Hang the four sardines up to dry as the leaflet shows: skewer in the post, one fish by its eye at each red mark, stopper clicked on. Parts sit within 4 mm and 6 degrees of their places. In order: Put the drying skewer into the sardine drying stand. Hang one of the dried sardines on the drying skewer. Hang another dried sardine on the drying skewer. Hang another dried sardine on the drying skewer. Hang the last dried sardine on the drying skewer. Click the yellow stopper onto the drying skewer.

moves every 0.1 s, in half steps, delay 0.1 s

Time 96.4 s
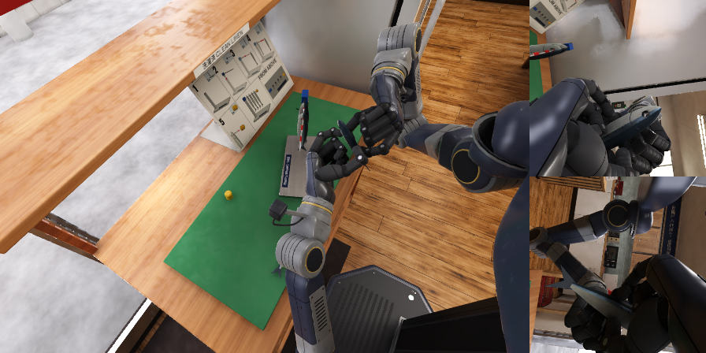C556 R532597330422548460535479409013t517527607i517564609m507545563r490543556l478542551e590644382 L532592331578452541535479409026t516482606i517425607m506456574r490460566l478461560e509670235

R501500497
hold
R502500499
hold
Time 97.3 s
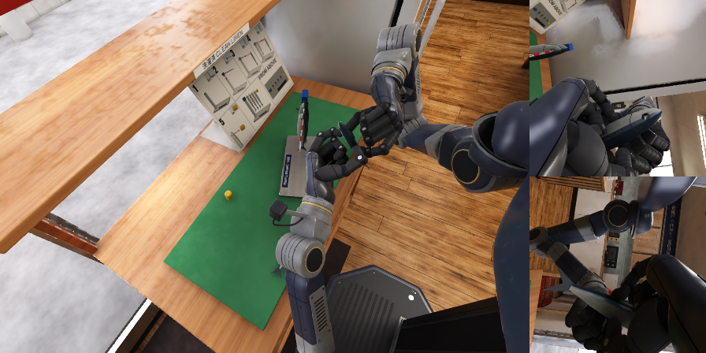C556 R532597330422548460535479409013t516527607i518564609m507545563r490543556l478542551e590644382 L532592331577451541536480409024t516481606i517426607m506456574r490460566l478461560e510671235

L502500496505496501500i500505500
Li500505500
Lt500503500i501505500
Lt499505500i500505500
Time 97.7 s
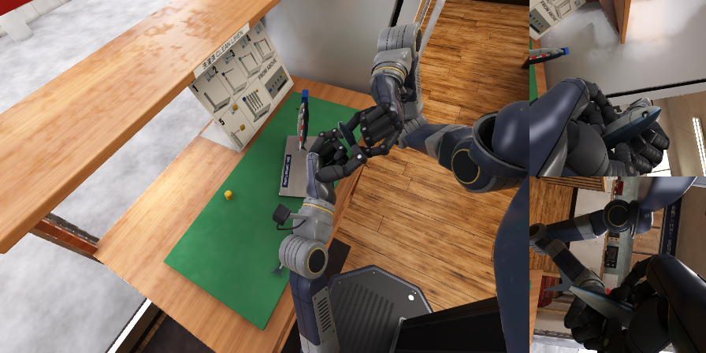C556 R532597330422548460535479409013t516527607i518564609m507545563r490543556l478542551e590644382 L532592331577450541538484409017t517476606i517433608m506456574r490460566l478461560e512672234

Lt500499499i500501499l500500499
R501500497 Lt500494499i500503498m500500498r500499498l501499498
Li501503498m500500497r500500497l501500497
Lt501495499i501504498m500500497r500500497l501499497
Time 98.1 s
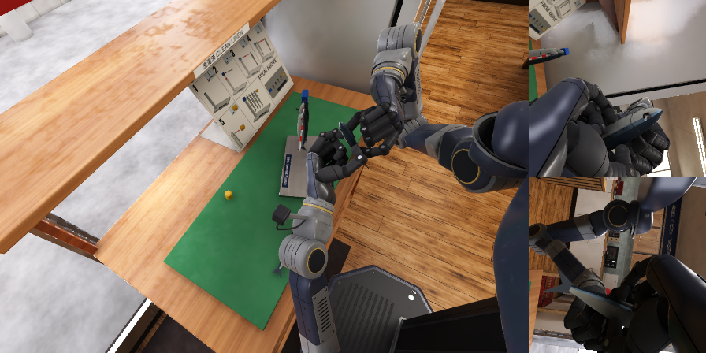C556 R532597330422548460535479408013t516527607i518565609m507545563r490543556l478542551e590644382 L532592331577450541538484409016t517477606i517435607m506456574r490460566l479461559e512672234

Lt501495499i501506498m500500497r500500497
Rt501504497 L501498497m500500497r500500497l500500497
Lt500495499i501507498m500500497r500500497l500500498
Rt500502499i500496498 Lm500500497r500500497l500500498
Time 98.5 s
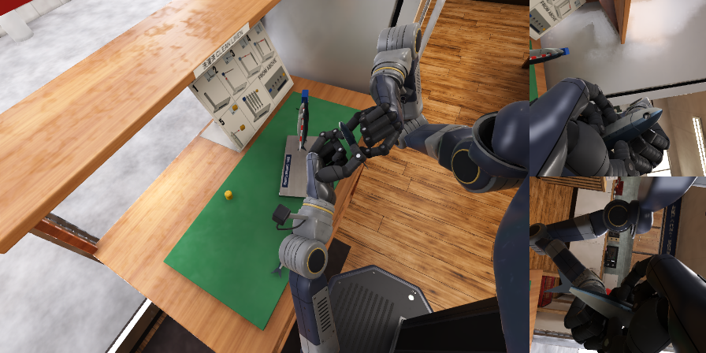C556 R532597330422548460535479409013t516527607i518565609m507545563r490543556l478542551e590644382 L532592331577450541538484409013t517474606i518434608m506456570r490460562l479460556e512672234

Rt499500500i500500501 Lm500500497r500500497l500499498
Rt499498500i500502500 Lm500500497l500499498
Rt499497500i500503500
Rt500495500i500505500 Lm500499497r500499498l500499498
